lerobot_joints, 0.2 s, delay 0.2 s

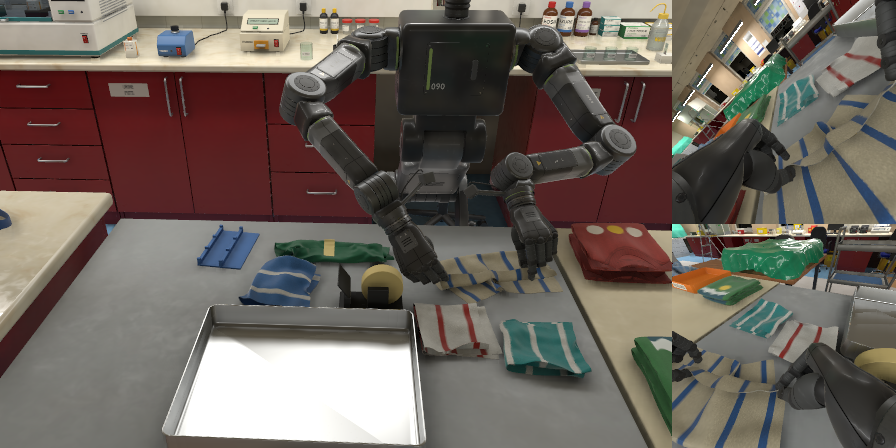R joints 85 31 -108 71 111 -23 29, 608 -73 834, -17 57 -80, 98 17 -9, 0, tips 9 42 124, 17 48 125, 6 45 63, -10 43 56, -22 42 51. L joints 55 27 -72 98 4 -82 76, 568 112 822, 27 11 -96, -94 -17 -28, 3, tips 15 -34 125, 15 -60 126, 6 -43 75, -10 -40 66, -22 -39 59. Torso joints 276. Base. Camera 1567 -259 1520, -86 -3 -51, -3 100 0
{"right_j1.pos": 85.4, "right_j2.pos": 31.4, "right_j3.pos": -108.2, "right_j4.pos": 70.7, "right_j5.pos": 111.1, "right_j6.pos": -22.5, "right_j7.pos": 28.7, "right_grip.pos": 0, "right_thumb_x.pos": 9.2, "right_thumb_y.pos": 41.6, "right_thumb_z.pos": 124.4, "right_index_x.pos": 17.1, "right_index_y.pos": 48.1, "right_index_z.pos": 124.6, "right_middle_x.pos": 6.3, "right_middle_y.pos": 44.8, "right_middle_z.pos": 62.8, "right_ring_x.pos": -10.1, "right_ring_y.pos": 43.2, "right_ring_z.pos": 55.9, "right_little_x.pos": -21.7, "right_little_y.pos": 41.6, "right_little_z.pos": 51.1, "left_j1.pos": 55.1, "left_j2.pos": 26.7, "left_j3.pos": -71.8, "left_j4.pos": 97.5, "left_j5.pos": 4.3, "left_j6.pos": -82.2, "left_j7.pos": 75.9, "left_grip.pos": 3, "left_thumb_x.pos": 14.8, "left_thumb_y.pos": -33.9, "left_thumb_z.pos": 124.7, "left_index_x.pos": 15.5, "left_index_y.pos": -60.2, "left_index_z.pos": 125.9, "left_middle_x.pos": 6.4, "left_middle_y.pos": -43.5, "left_middle_z.pos": 74.5, "left_ring_x.pos": -9.9, "left_ring_y.pos": -40.0, "left_ring_z.pos": 66.0, "left_little_x.pos": -21.6, "left_little_y.pos": -39.1, "left_little_z.pos": 59.5, "t1.pos": 276.2, "forward.pos": 0.0, "left.pos": 0.0, "turn_left.pos": 0.0}

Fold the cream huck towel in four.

{"right_j1.pos": 85.3, "right_j2.pos": 31.3, "right_j3.pos": -108.2, "right_j4.pos": 70.6, "right_j5.pos": 111.1, "right_j6.pos": -22.5, "right_j7.pos": 28.6, "right_grip.pos": 0, "right_thumb_x.pos": 16.8, "right_thumb_y.pos": 61.6, "right_thumb_z.pos": 117.1, "right_index_x.pos": 20.7, "right_index_y.pos": 30.4, "right_index_z.pos": 116.3, "right_middle_x.pos": 6.3, "right_middle_y.pos": 44.5, "right_middle_z.pos": 63.4, "right_ring_x.pos": -10.2, "right_ring_y.pos": 43.5, "right_ring_z.pos": 55.7, "right_little_x.pos": -21.1, "right_little_y.pos": 40.9, "right_little_z.pos": 51.7, "left_j1.pos": 55.3, "left_j2.pos": 28.5, "left_j3.pos": -72.2, "left_j4.pos": 98.5, "left_j5.pos": 4.7, "left_j6.pos": -83.0, "left_j7.pos": 75.7, "left_grip.pos": 3, "left_thumb_x.pos": 14.9, "left_thumb_y.pos": -33.9, "left_thumb_z.pos": 124.8, "left_index_x.pos": 15.8, "left_index_y.pos": -59.7, "left_index_z.pos": 125.0, "left_middle_x.pos": 6.4, "left_middle_y.pos": -43.4, "left_middle_z.pos": 74.8, "left_ring_x.pos": -10.3, "left_ring_y.pos": -40.2, "left_ring_z.pos": 65.8, "left_little_x.pos": -20.9, "left_little_y.pos": -39.1, "left_little_z.pos": 59.5, "t1.pos": 276.9, "forward.pos": 0.0, "left.pos": 0.0, "turn_left.pos": 0.0}
